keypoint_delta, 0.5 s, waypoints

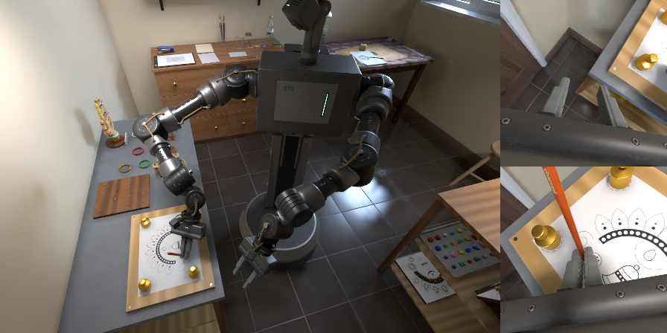R -218 846 414, -16 76 -63, -97 0 26, 5. L -13 783 311, -47 80 -37, -62 0 79, 42. Base. Camera 883, 1 70 71, 100 -1 0

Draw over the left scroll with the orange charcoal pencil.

R487499510495501501505501499 L500500500 B500500500
